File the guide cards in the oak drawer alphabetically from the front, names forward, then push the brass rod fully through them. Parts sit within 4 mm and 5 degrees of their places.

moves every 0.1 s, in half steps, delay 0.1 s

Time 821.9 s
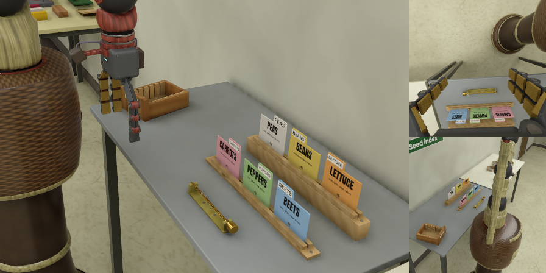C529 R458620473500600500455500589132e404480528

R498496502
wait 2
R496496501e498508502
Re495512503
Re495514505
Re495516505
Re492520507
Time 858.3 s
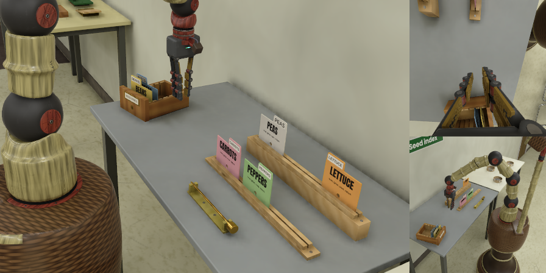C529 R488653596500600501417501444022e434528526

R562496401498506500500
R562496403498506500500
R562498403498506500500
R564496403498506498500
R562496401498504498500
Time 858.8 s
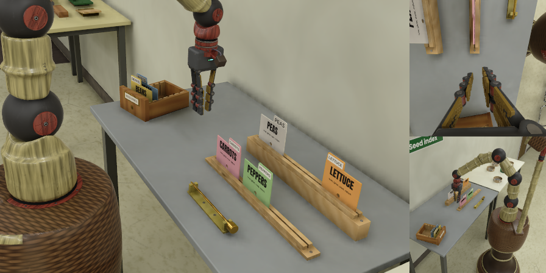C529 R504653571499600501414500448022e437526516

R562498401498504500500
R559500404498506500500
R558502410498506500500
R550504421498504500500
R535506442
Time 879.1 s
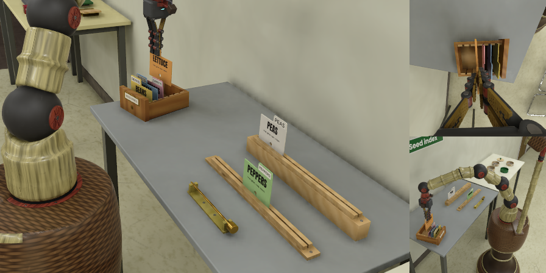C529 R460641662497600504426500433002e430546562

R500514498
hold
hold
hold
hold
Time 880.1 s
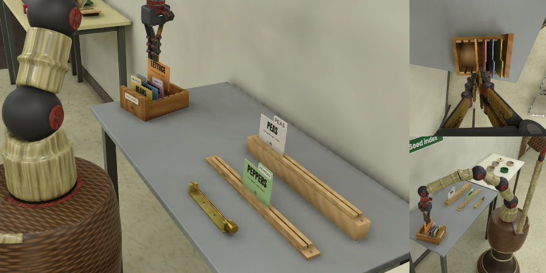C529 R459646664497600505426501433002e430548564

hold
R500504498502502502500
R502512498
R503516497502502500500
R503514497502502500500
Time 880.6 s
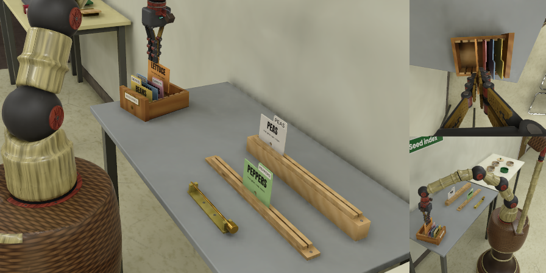C529 R459648664496600506425500434002e431548564

R501512496
R501512496
R503510495
R504510493
R501512496498500498500
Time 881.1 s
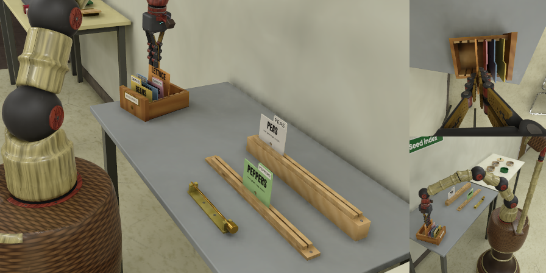C529 R460652664496600506424501435002e431549564

R496518499495500495500
R493530505493500494500
R492540507493500492500
R495540503495500495500
R498532498
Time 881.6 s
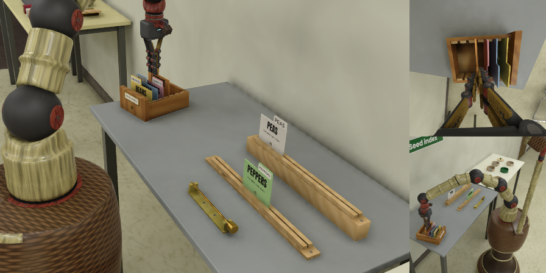C529 R458660665500600501424501435002e430554569

R501522496
R501512496
R501504496
R501500496
hold
hold
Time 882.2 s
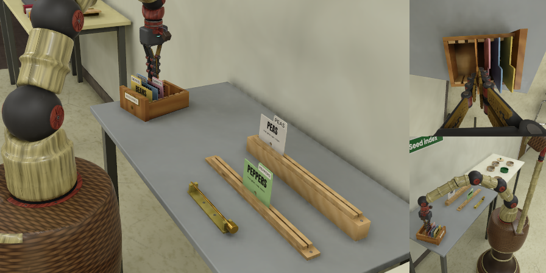C529 R458665665501600501424501435002e430556571

R501500496502500502510
R501498496502500502506
hold
R501500496500500500500
hold
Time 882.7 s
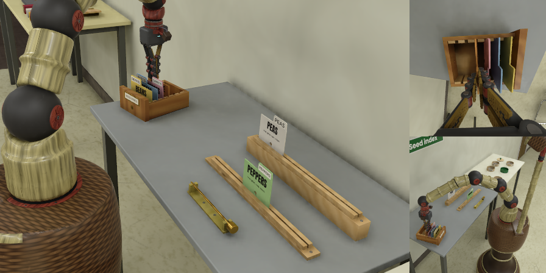C529 R458665665500600501424501435002e430556571

hold
hold
hold
R500494498
hold
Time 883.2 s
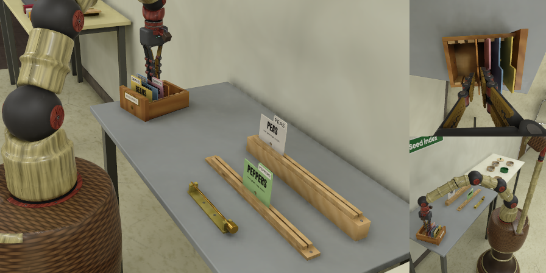C529 R459666665500600501424501435012e430556571

hold
hold
R501484496
R503470495
R512448484
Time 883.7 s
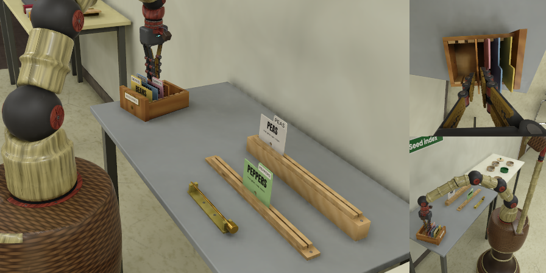C529 R458664665500600501424501435012e430556570

R525438469
R548442447500502500500
R564460428500504500510
R575476418500506500500
R575482416500506500500
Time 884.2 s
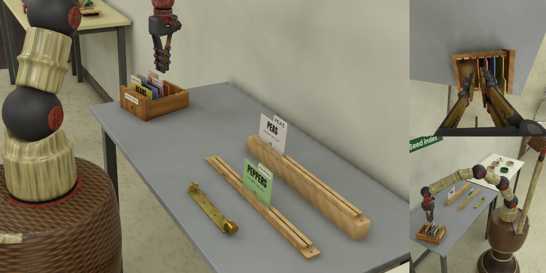C529 R469652653501600501423501436012e433547561

R575486416498506500500
R575486416498504500500
R573488415498504500500
R575488416500506500500
R575486416500506500500
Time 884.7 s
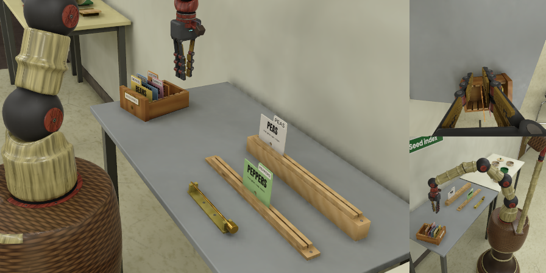C529 R489650632500600501420501440022e439540548

R576488414498506500500
R576488414498506500500
R575490416
R575488416498504500500
R573488415498506500500
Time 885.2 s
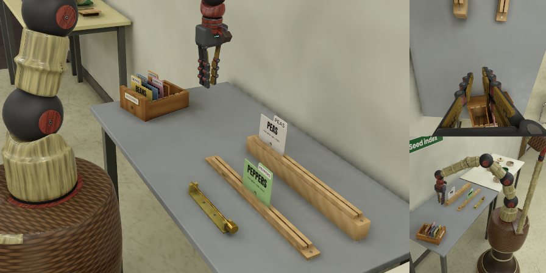C529 R509647610500600501418501443022e446536537

R573488415498506500500
R575488418498506498500
R575488418
R573488417498504500500
R573488417500506500500
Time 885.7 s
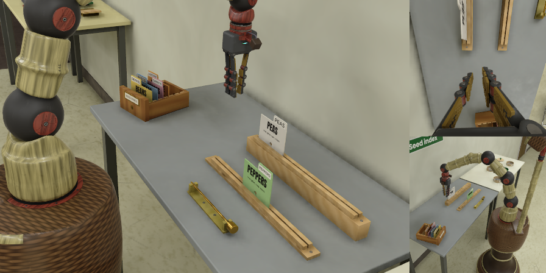C529 R529645588500600501415500447022e453535528

R573490417500506500500
R573490417498506498500
R571492417
R565494424498504498500
R557496432498504500500
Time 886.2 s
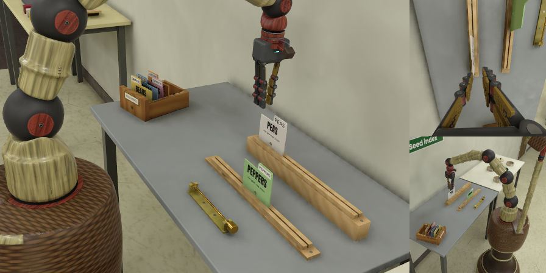C529 R549643567500600501413500451022e462536520

R539502451498504500500
R523504470
R507502487
hold
hold
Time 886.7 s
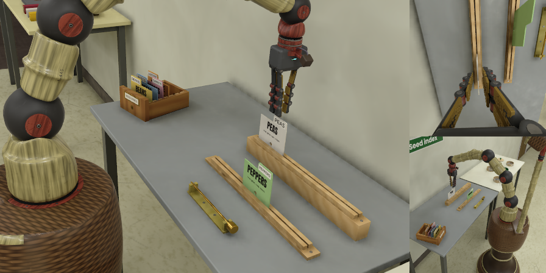C529 R557644558499600500412499453022e468538517

hold
R498496500
hold
R496496501
R493496503
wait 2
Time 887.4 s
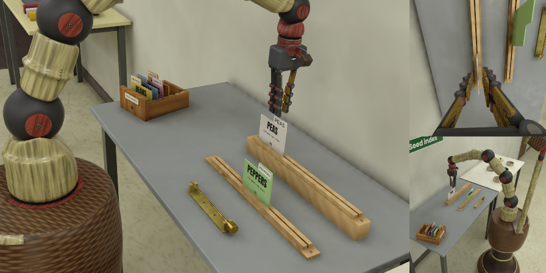C529 R557644558500600500412500453022e467538517

hold
R498504498
R498516500
R496534499500500498500
R496544499500500498478
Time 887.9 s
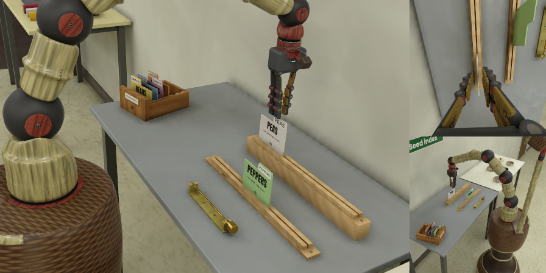C529 R557647558500600500412500453022e468539517

R497538497
R498522500
R498508500
hold
hold
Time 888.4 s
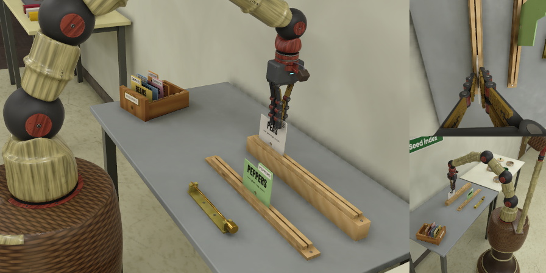C529 R557655558500600500412500453003e470541518

hold
hold
hold
R496484499
R494472501
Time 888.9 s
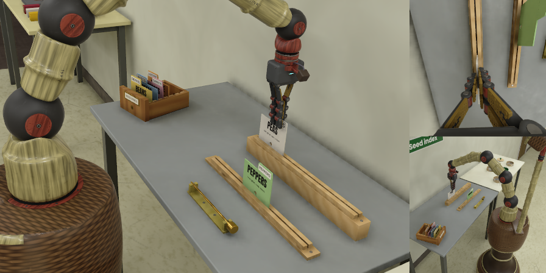C529 R557655558500600500412500453002e470541518

R482460517500498500500
R465460538
R448468561502496500500
R433482576502496500500
R427490583502494500500
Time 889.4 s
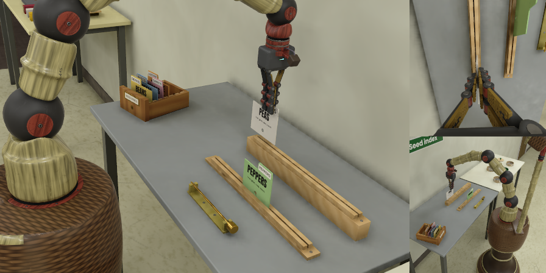C529 R549647567501600501413501451002e465538520

R427492583502494502500
R429492583503494503500
R429494583503494503500
R428494581504494501500
R428494581502496500500
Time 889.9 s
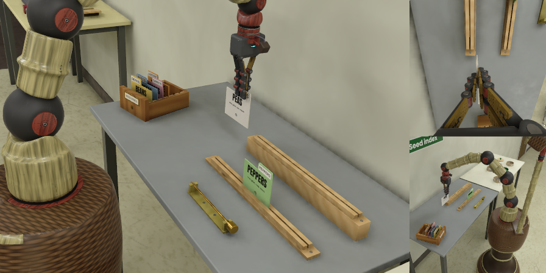C529 R530646589499600502415500447002e456536527

R427494583502496500500
R427494583503494503500
R429494583503494503500
R429494583503494503500
R428496581502494502500
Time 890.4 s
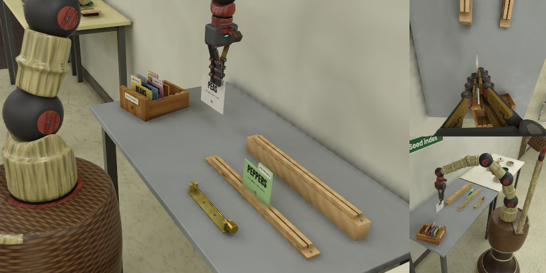C529 R512645611499600503418501443002e449536535

R428494581502494500500
R430494581504494501500
R430494581503494503500
R430496581503494503500
R430496581
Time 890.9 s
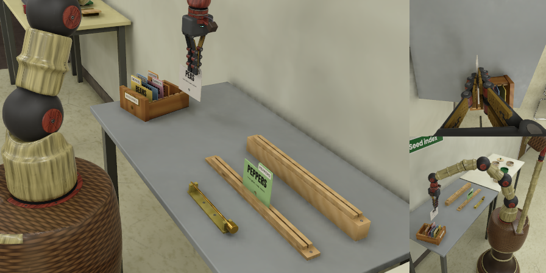C529 R493645633497600504421500439002e443539546

R430496581504496501500
R432498580504494501500
R438502573503494503500
R445502564502496502500
R462504545502496502500
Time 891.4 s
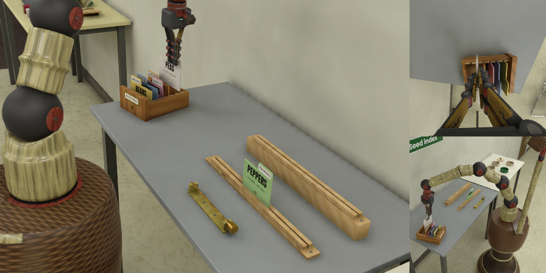C529 R476645654496600505424501435002e438545557

R477506524502498500500
R491502506
hold
hold
hold
